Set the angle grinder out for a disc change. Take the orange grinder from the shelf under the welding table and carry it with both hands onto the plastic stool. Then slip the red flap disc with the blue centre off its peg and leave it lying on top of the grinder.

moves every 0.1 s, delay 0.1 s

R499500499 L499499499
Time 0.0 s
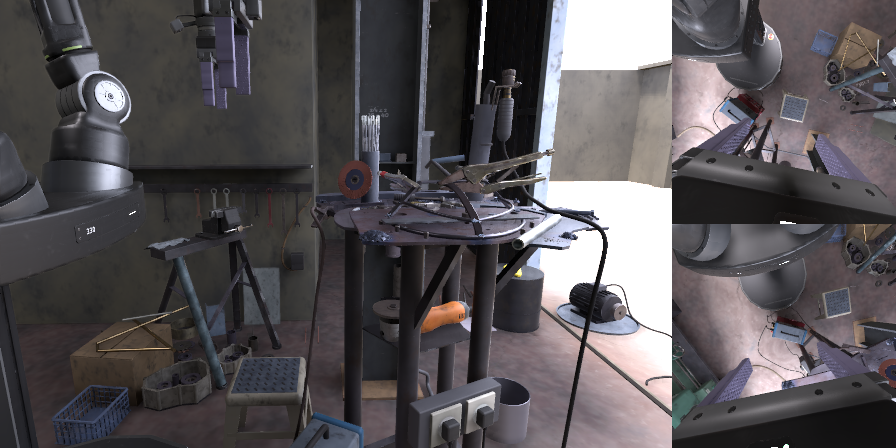C513 R461490431500600500498500600110e394415379 L427492522500600500498500600110e361416470

L499500499
R500503499e500504500 L499503500e500504500
R500507500e500508500 L500507500e500508500
R499510500e500511500 L500510499e500511500
R499513499e500514500 L499513499e500514500
R499517499e500518500 L499517499e500518500
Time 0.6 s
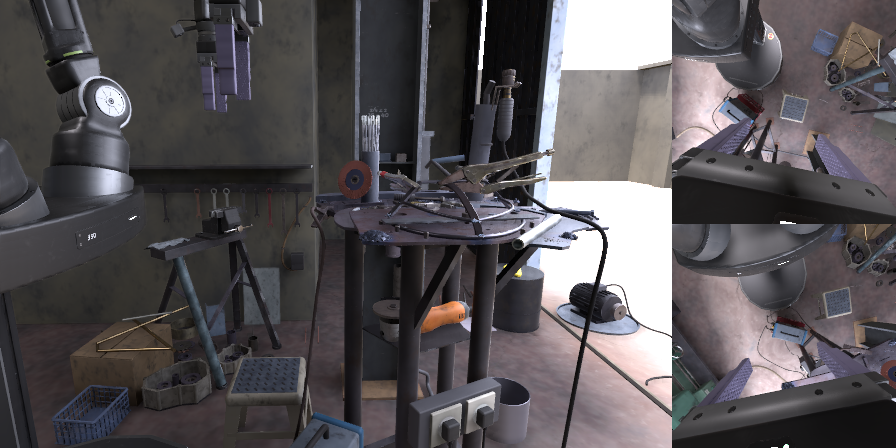C513 R461493431500600500498500600110e394418379 L427495522500600500498500600110e361419470

R499520499e500520500 L499520499e500520500
R500523499e500520500 L500523500e500520500
R500524499e500520500 L500524500e500520501
R499523500e500520500 L499522499e500520500
R499520500e500520500 L499519499e500520499
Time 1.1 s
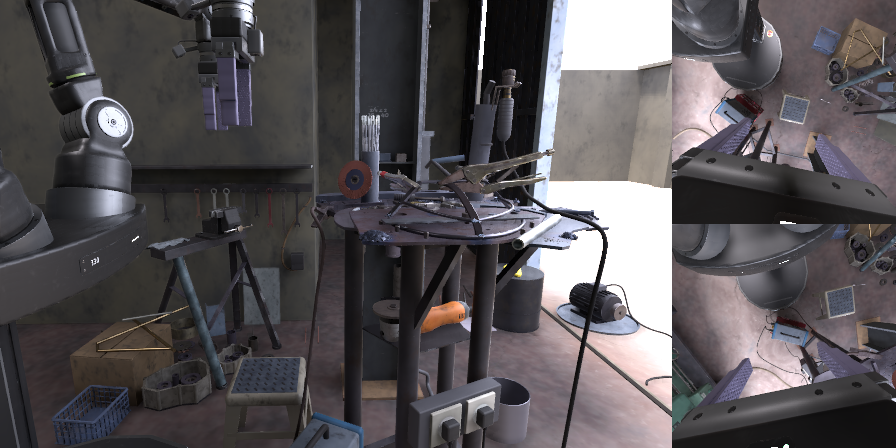C513 R461505430500600500498500600110e394429379 L427507522500600500498500600110e361429470

R499519499e500520500 L499519499e500520500
R499519499e500520500 L499519499e500520500
R499519499e500520500 L499519499e500520500
R500518500e500520500 L500518500e500520500
R500519500e500520500 L500519500e500520500
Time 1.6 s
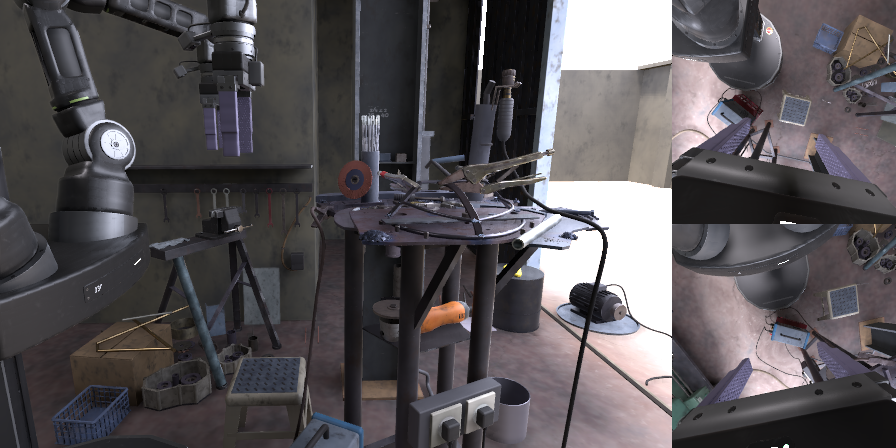C513 R461516431500600500498500600110e394440379 L427518521500600500498500600110e361440470

R499519499e500520500 L499519499e500520500
R499520499e500520500 L499520499e499520500
R499520499e500520500 L499520499e500520500
R500519499e500520500 L499519500e500520500
R500520500e500520500 L500519500e500520500
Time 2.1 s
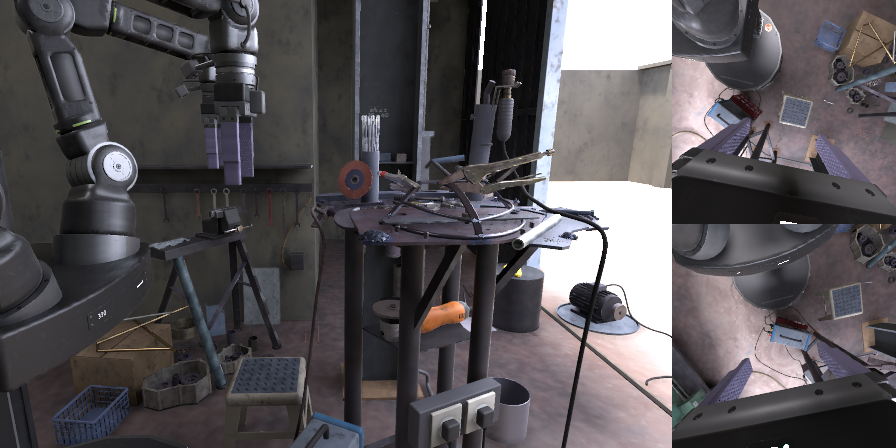C513 R461529431500600500498500600110e394454379 L427531521500600500498500600110e361454470

R499520500e500520500 L500519499e500520500
R499519499e500520500 L499519499e500520500
R499518499e500520499 L499518499e500520500
R500519500e500520500 L499520499e500520500
R500519499e500520500 L500520500e500520500
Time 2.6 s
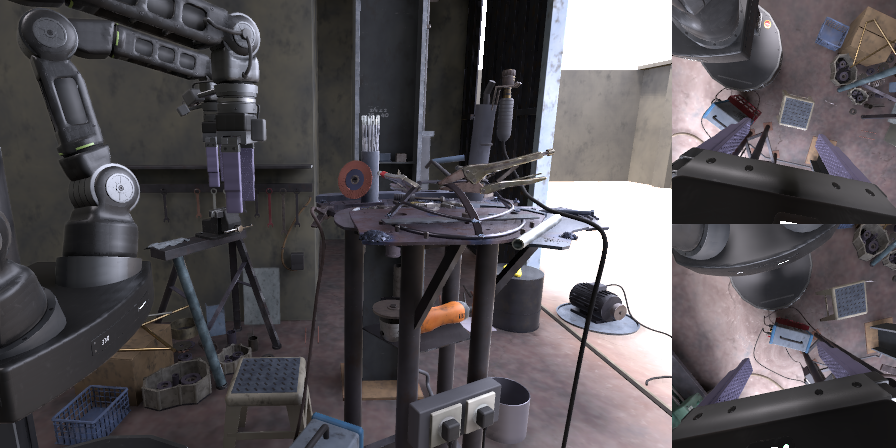C513 R461539431500600500498500600110e394463379 L427540521500600500498500600110e361463470

R499519499e500520500 L500518500e500520500
R499520499e500520500 L499519499e500520500
R499519500e500520500 L499519499e500520499
R500519500e500520500 L500519500e500520500
R500519499e500520500 L500519500e500520500
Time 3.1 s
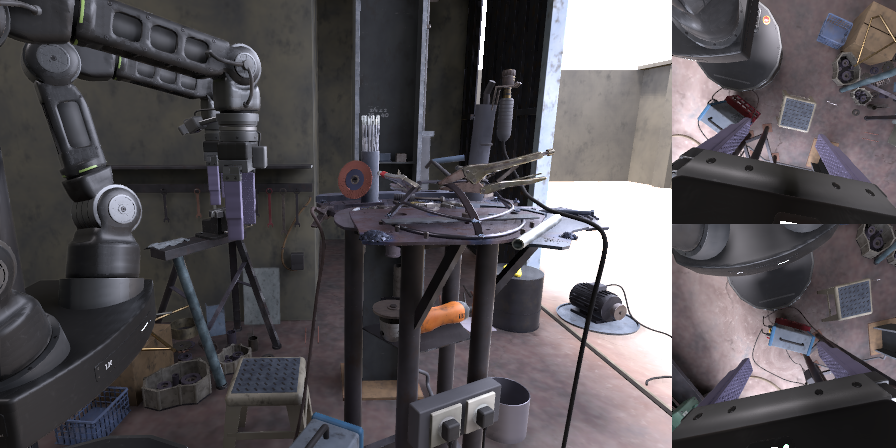C513 R461550431500600500498500600110e394474379 L427552521500600500498500600110e361474470

R499520499e500520500 L499519499e500520500
R499519500e500520500 L499519499e499520500
R500519500e500520500 L499520500e500520500
R500520499e500520500 L500520500e500520500
R499520499e500520500 L500520499e500520500
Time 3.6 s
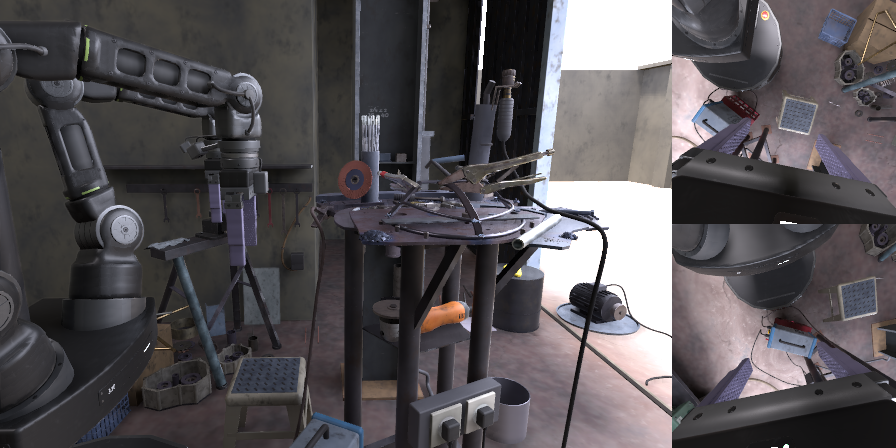C513 R461561431500600500498500600110e395485379 L427563522500600500498500600110e361485470

R499519500e500520500 L500519499e500520500
R499519500e500520500 L499519500e500520500
R500519499e500520500 L499518500e500520500
R500517499e500520500 L499517499e500520499
R500514499e499520500 L500514499e500520499
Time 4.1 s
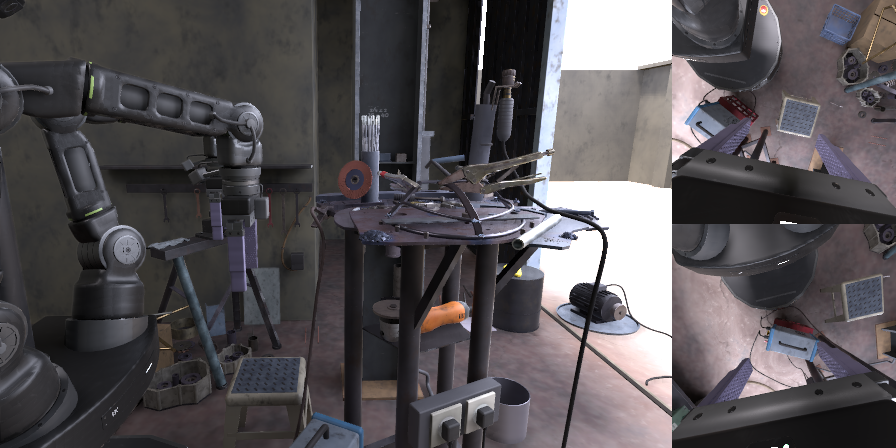C513 R461572431500600500498500600110e395496379 L427574522500600500498500600110e361496470

R499510500e499515500 L500510500e500516500
R499506500e500509500 L500506500e500509500
R500503500
L499501499
hold
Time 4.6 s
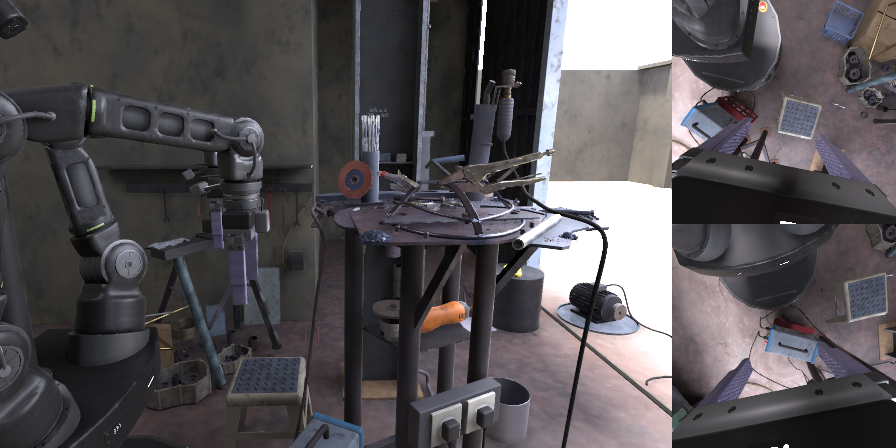C513 R461577431500600500498500600110e394503379 L427579522500600500498500600110e361503470

hold
R506505503502498497469
R514511508505497495500
R523518513507495492500
R531522518509492488500
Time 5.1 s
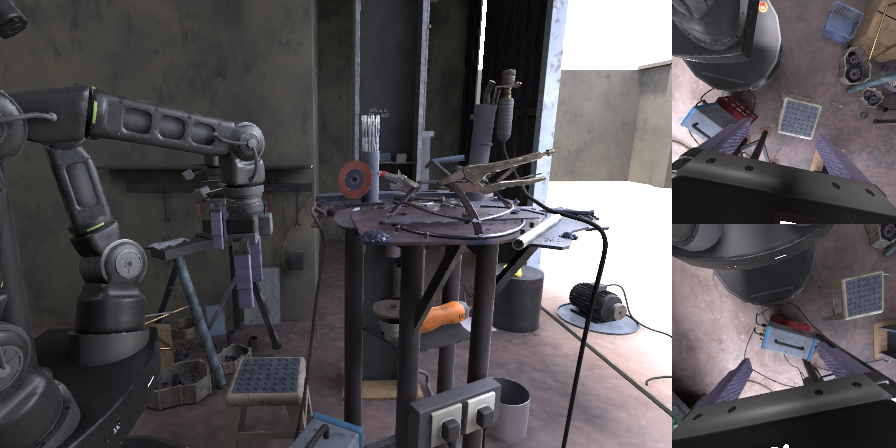C513 R464579432504600503496497600110e395503379 L427579521500600500498500600110e361503470

R537524522511490485500
R541525525513489483500
R542526526513488482500
R541524526512489481500
R541523526510490480500
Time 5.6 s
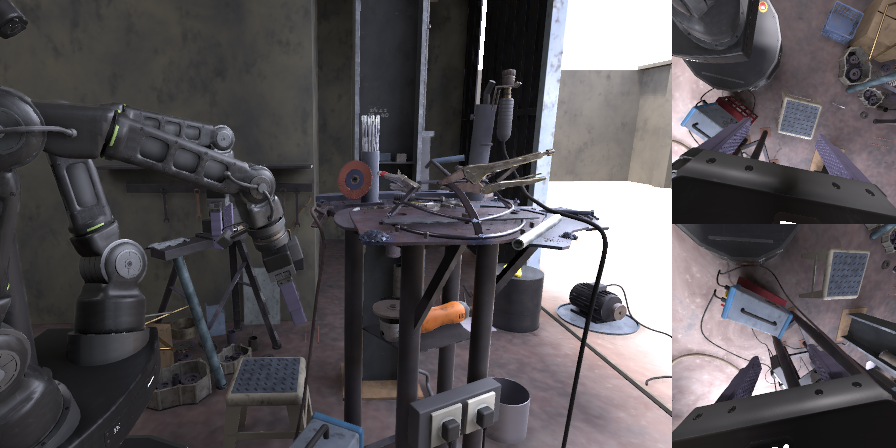C513 R487595446530591528471481594079e402505382 L427579521500600500498500600110e361503470

R540522526509491478500
R537520525508492477500
R533518524507493477500
R528517523507495476500
R523515521507496476500
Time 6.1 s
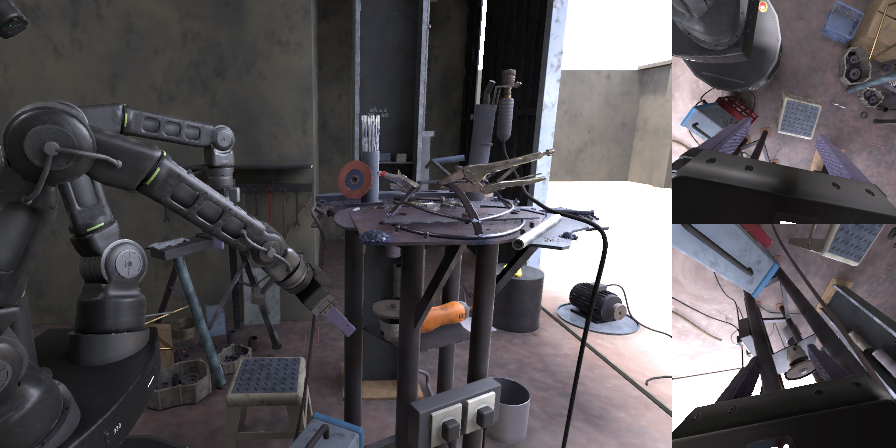C513 R507606460557568546450485585079e415511388 L427579521500600500498500600110e361503470

R516512517507496476500
R512510515507496477500
R514511517506496480500
R518512521505497484500
R518510518503499491500
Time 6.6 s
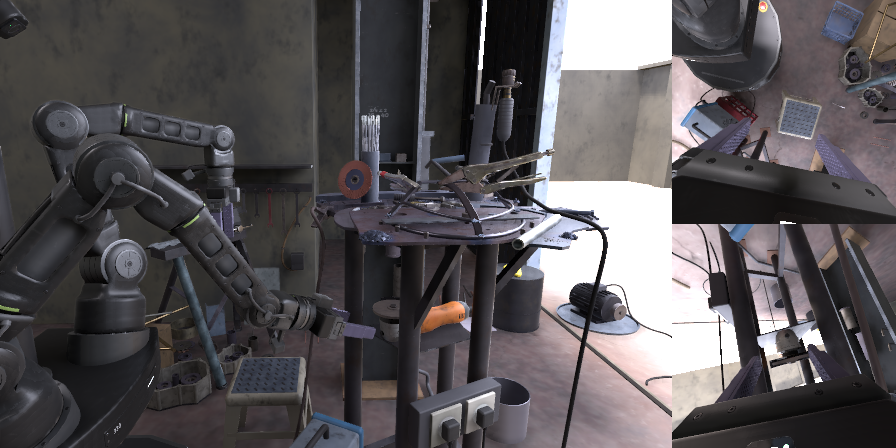C513 R517614470574536556440498580079e428524400 L427579521500600500498500600110e361503470

R514506513501499496500
R507502507
hold
R500499499
hold
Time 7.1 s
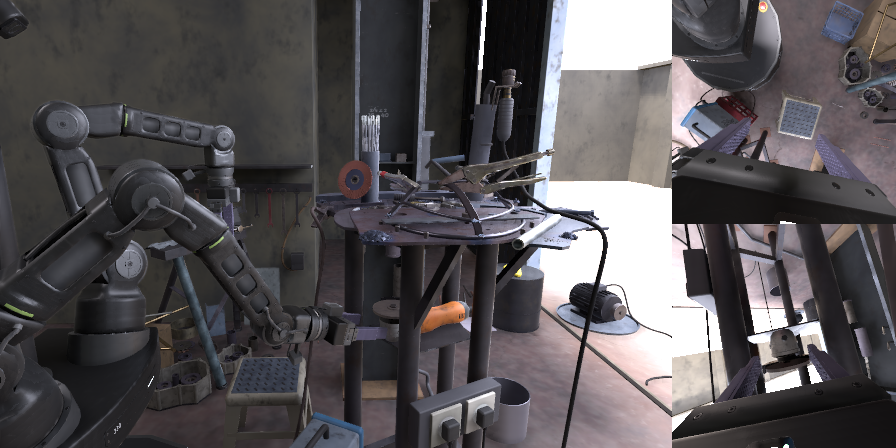C513 R523617475576531558439500579079e431528403 L427579521500600500498500600110e361503470

hold
hold
R499498499
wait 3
R502500501
R505501504
R509503507501501500500
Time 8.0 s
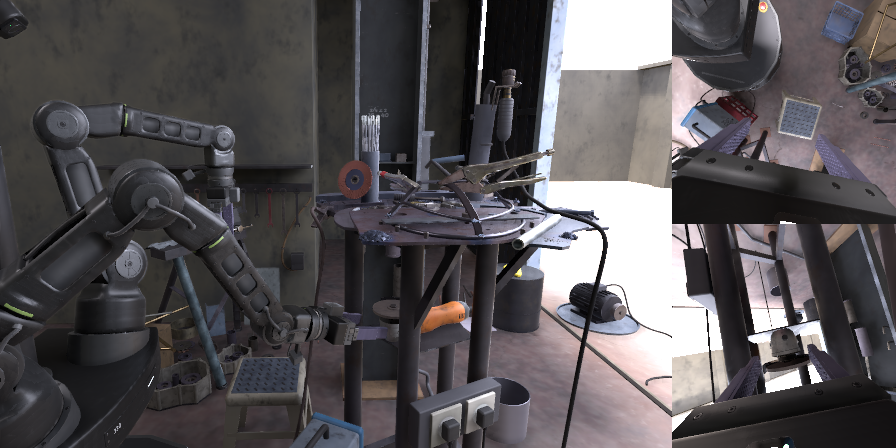C513 R523616475576531558439500580079e431528403 L427579521500600500498500600110e361503470

R512504509
R514506511500501500500
R516506513500502500500
R517505513500503500500
R517506512500504500500
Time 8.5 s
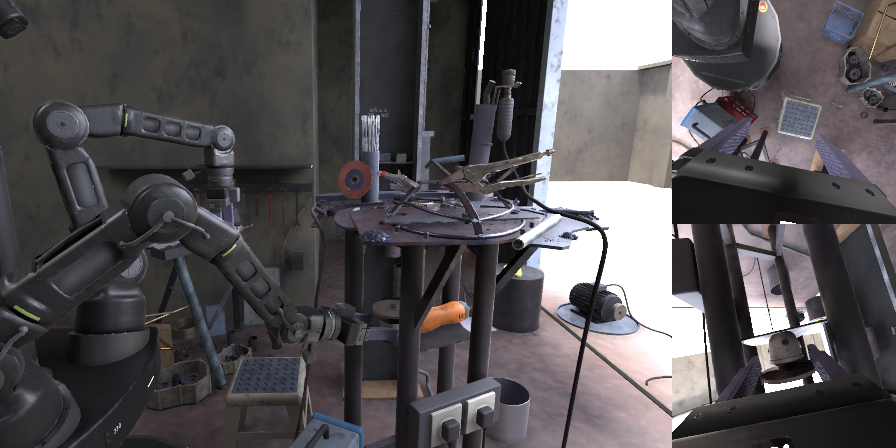C513 R530620481577530556441500581079e435535408 L427579521500600500498500600110e361503470

R516505511500504500500
R513504510500504500500
R509502507500504499500
R506501505
R503501502500501500500
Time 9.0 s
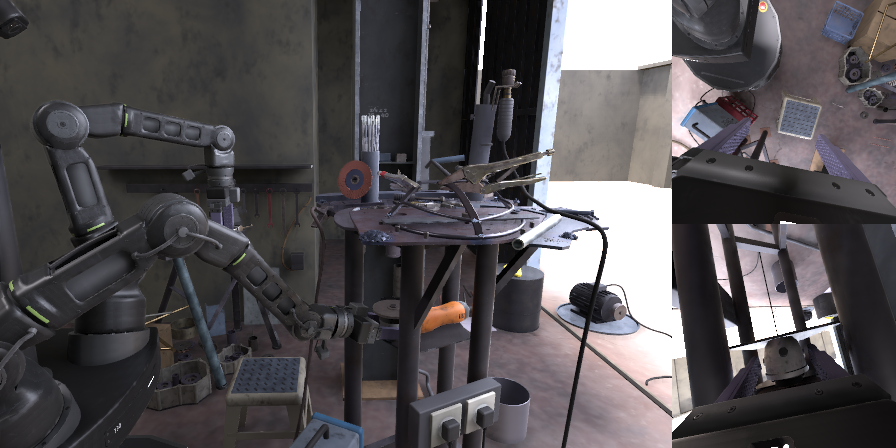C513 R539623487581530550447500585079e435543416 L427579522500600500498500600110e361503470

hold
R499499499
R500499499500500500460
R500499499500500500460
R499499499500500500460
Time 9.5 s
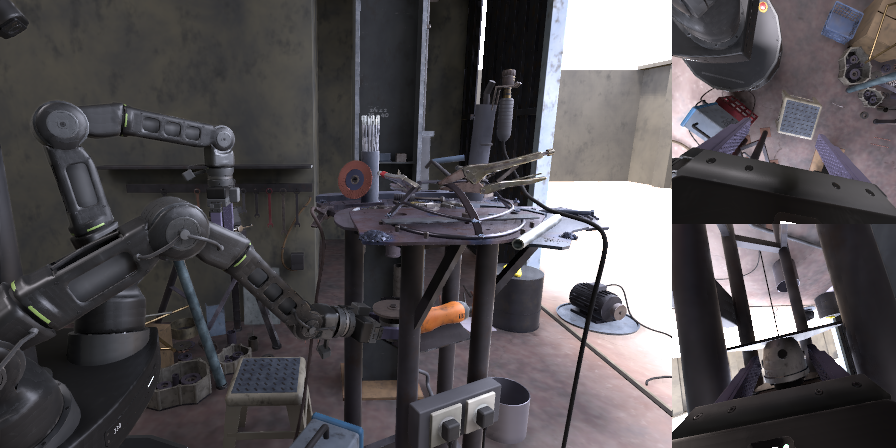C513 R540623487581530550448500585079e435544417 L427579522500600500498500600110e361503470

R499499499500500500460
R499499500500500500460
R500499500501500500490
R499499499501500500490 L500500499500500499469
R496499496500499500490 L503503494498501498500
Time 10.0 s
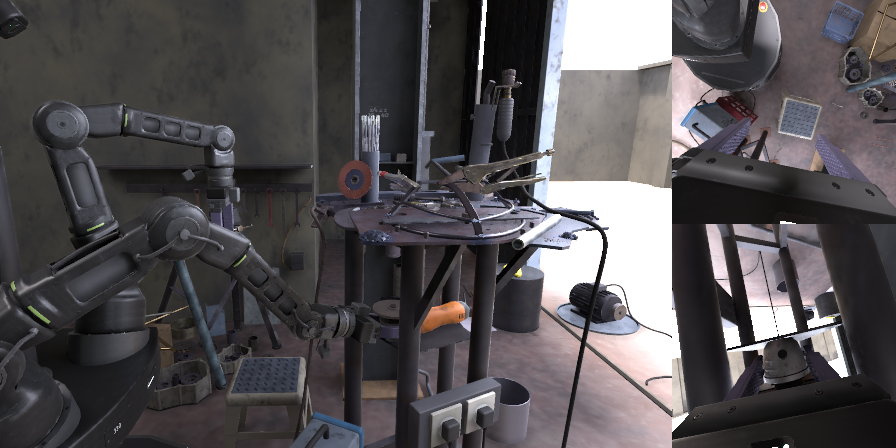C513 R540623487581530550448500585065e435544417 L427579521500600500498500600110e361503470

R491499493500498499500 L507507488496502495500
R485499488500497500500 L513512481494503492500
R479499483500497500500 L518516474491504490500
R474499480500496500500 L524517467489504488500
R471499478500496500500 L528516462488504487500
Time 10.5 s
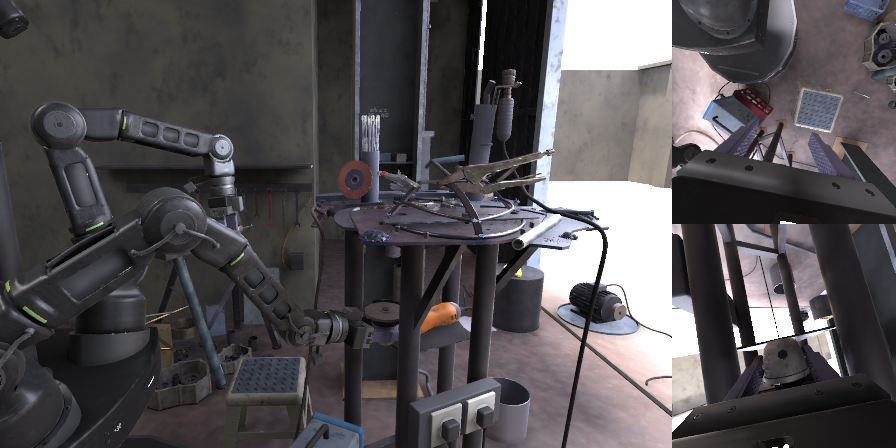C513 R533623482578530554443500582065e436540412 L435586512512598487504512599081e359504471

R470499477500496500500 L530514458487503487500
R470499478500496500500 L532513456487502487500e501500514
R470498478500496500500 L534509455487502489500e506499516
R471497478500496500500 L536505455488502491500e511498520
R471497479500495500500 L537502456490501493500
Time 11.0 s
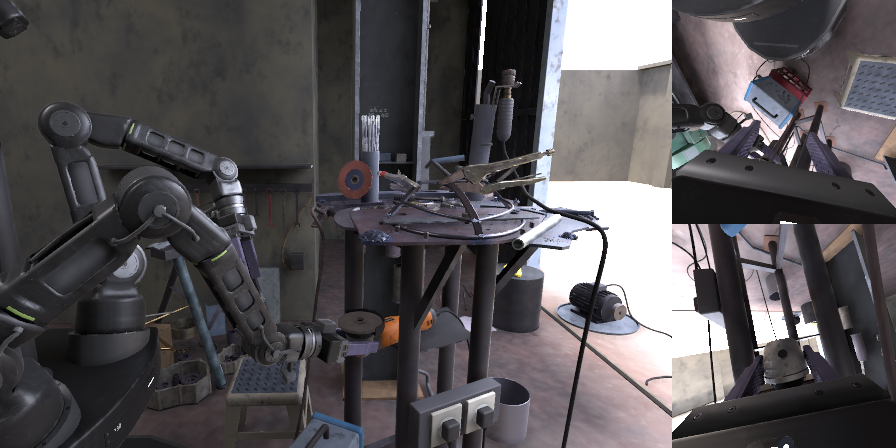C513 R517624470574530560437500577064e434531402 L453593488531588464514534593079e358504479

R472497480501496500500 L537500457491501495500
R476495482501497499500 L536497458492501497500
R479495485501497499500 L536495457494501498500
R485494490 L535495456495501499500
R489495493 L534497456496500499500
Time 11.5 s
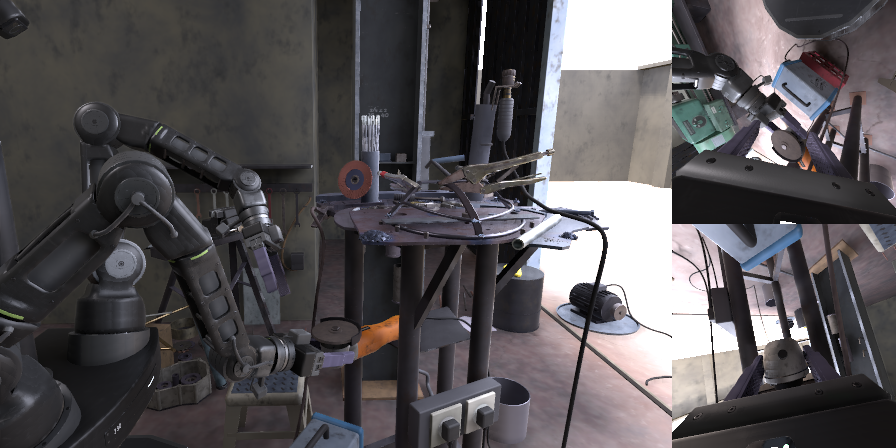C513 R503624460570532564432500574064e432525394 L473593465534580451518546587079e370503492

R494496496501499498500 L533499456498499499500
L533499456500498499500
L535499457503495497500
L538499460505492495500
L541499464506489493500
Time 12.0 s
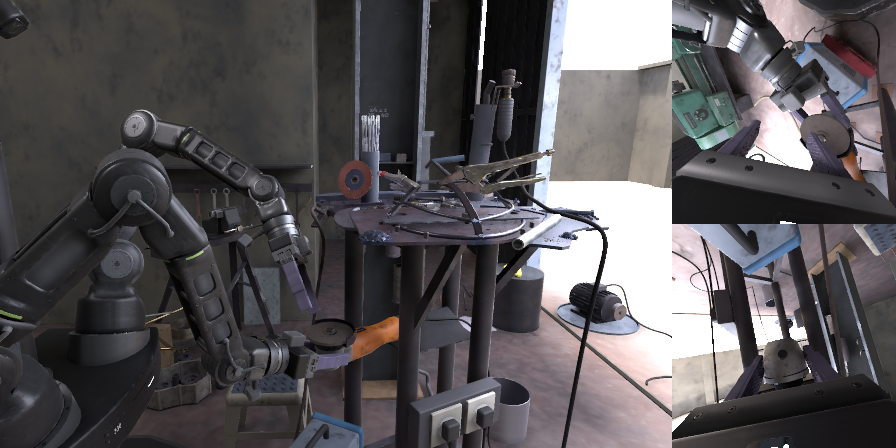C513 R501624459570531564432500573064e431524393 L491593441538580453514545588079e390508503

L541501470507487493500
L531509484509486497500
L521517500509484501500
L514518515510483503500
L509517524510484504500
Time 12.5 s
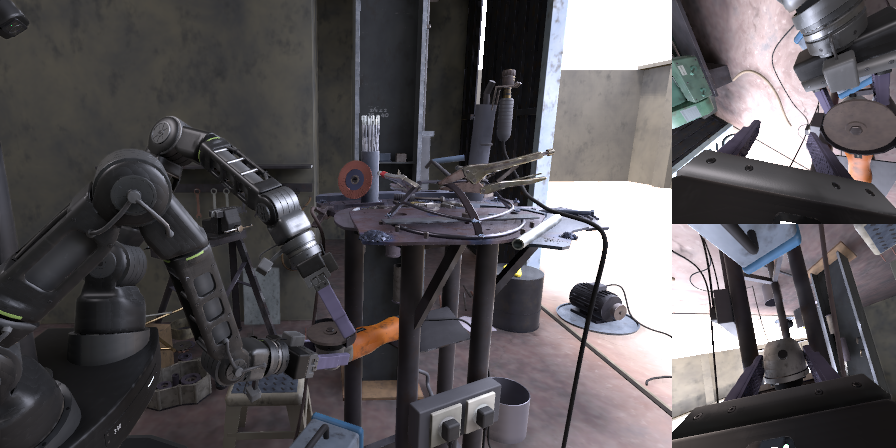C513 R501624459570531565432500573064e431524393 L509600434549585481489528595079e411512494

L505514529510484504500
L503512532511484503500
L503508533511484502500
L504504534511484501500
L505501535511484499500
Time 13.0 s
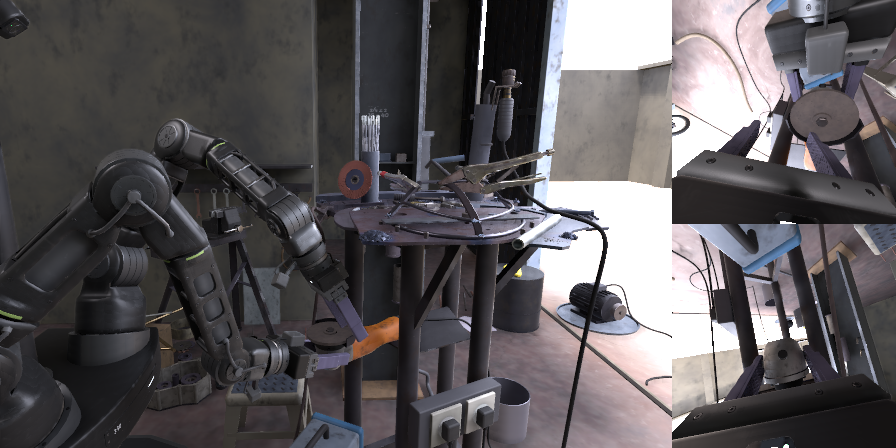C513 R501624459570531565432500573064e431524393 L511606450546588509462510592079e416513489

L506499535511485498500
L508499534511486497500
L509501531509488496500
L509506523506492497500
L508509515504496498500
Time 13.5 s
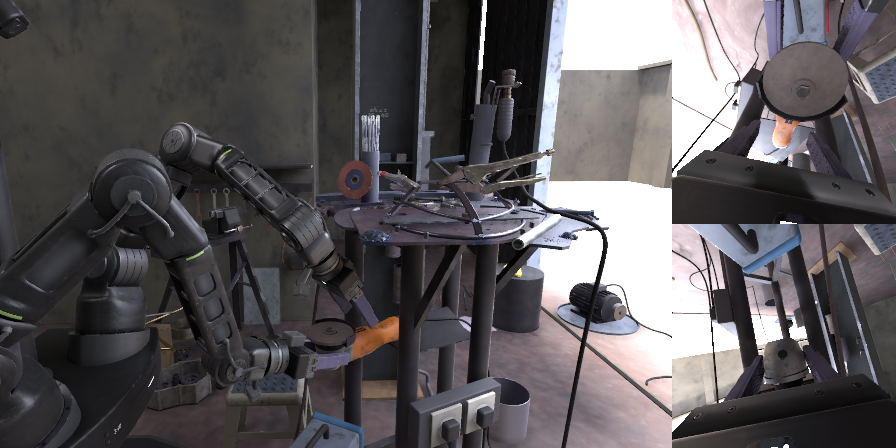C513 R501624459570531565432500573064e431524393 L516607468544582536440497580079e420515484

L504506507
L501501502
hold
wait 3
L498498499
hold
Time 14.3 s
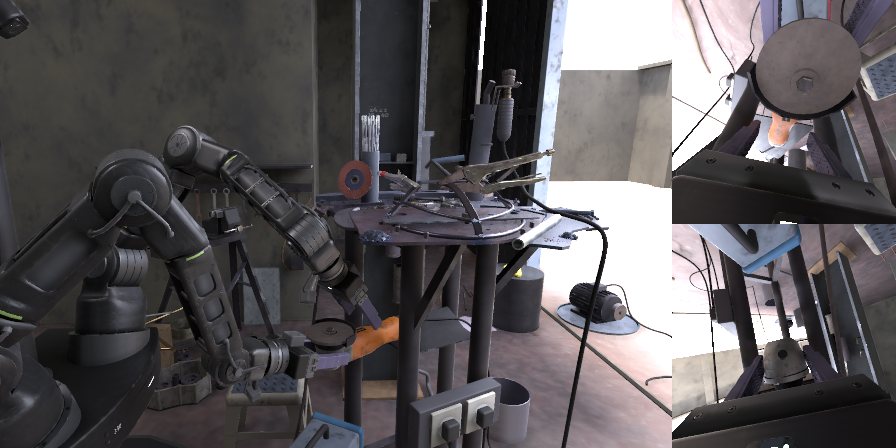C513 R501624459570531565432500573064e431524393 L518610471544581539438496578079e423517483

hold
hold
L501501501
L502504502
L504507503
L506510504500501500500
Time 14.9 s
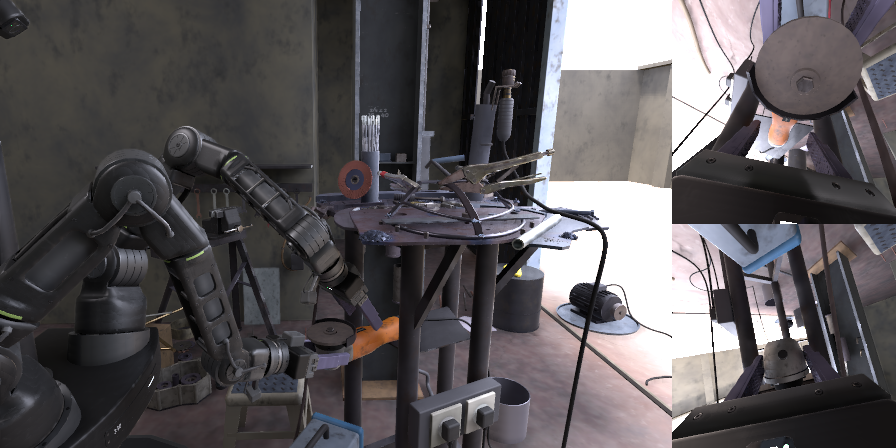C513 R501624459570531565432500573064e431524393 L518611471544581539438496579079e423517483

L507513506
L508515507
L509515508
L508514507500501499500
L507513506
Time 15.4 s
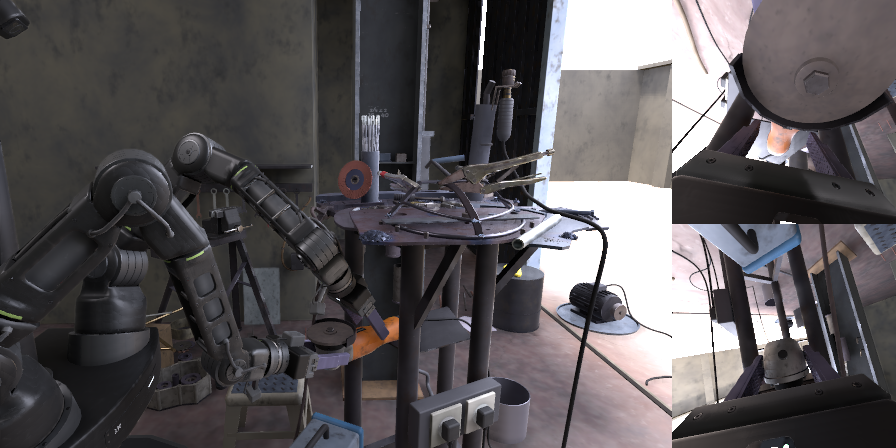C513 R501624459570531565432500573064e431524393 L523619475544581539439496579079e428521483

L506511505
L504508505e507507503
L503505503
hold
hold
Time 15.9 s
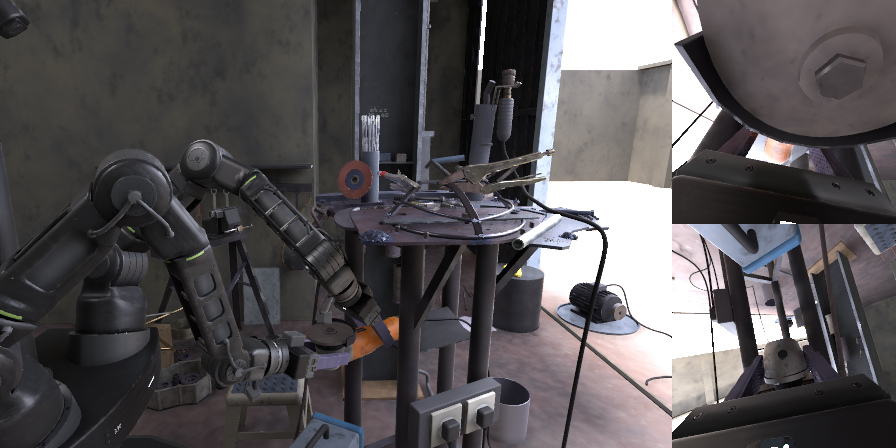C513 R501624459570531565432500573064e431524393 L526625478545581538439496579079e431524483

L499499500500500500460
L499499500500500500460
L499499500500500500460
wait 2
L499498499500500500460
L499498499500500500460
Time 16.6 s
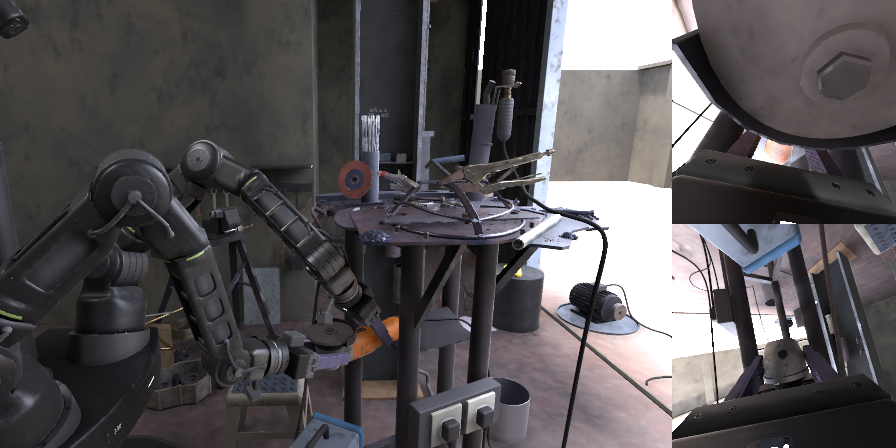C513 R501624459570531565432500573064e431524393 L526625478545581538439496579061e431524483

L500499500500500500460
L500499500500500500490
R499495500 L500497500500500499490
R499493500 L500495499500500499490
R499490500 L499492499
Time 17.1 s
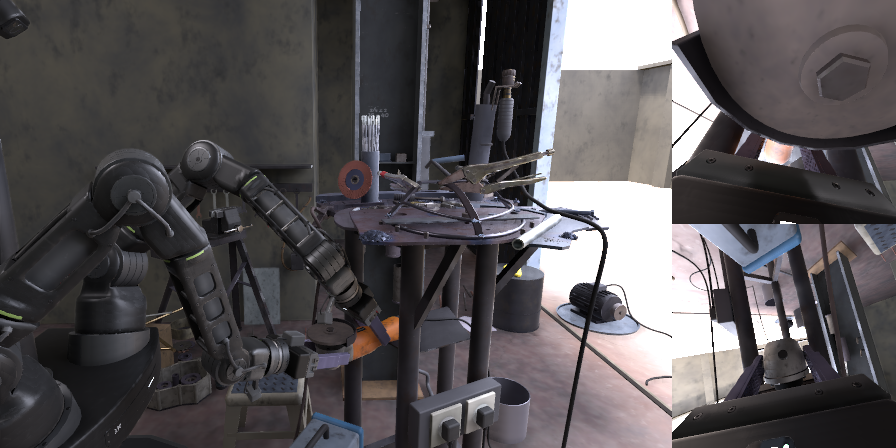C513 R501624459570531565432500573064e431524393 L526625478545581538439496579052e431524483

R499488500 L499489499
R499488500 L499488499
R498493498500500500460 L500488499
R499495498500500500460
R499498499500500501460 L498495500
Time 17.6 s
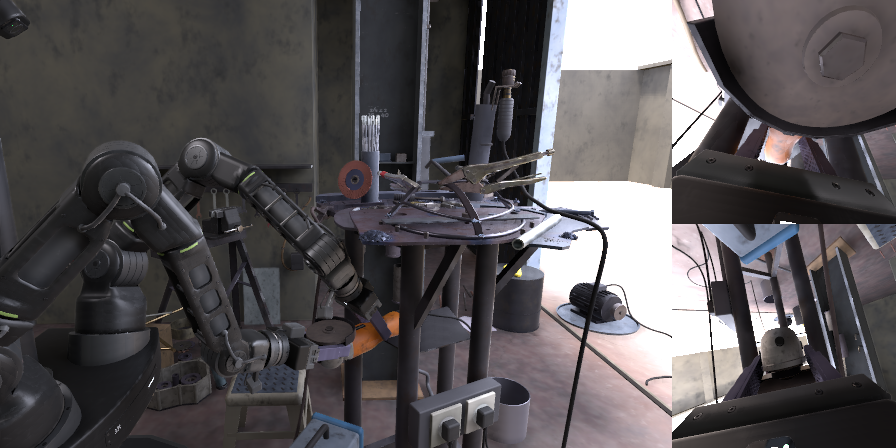C513 R501619459570530565432500573067e429521391 L527620477546580538440496580053e430523484

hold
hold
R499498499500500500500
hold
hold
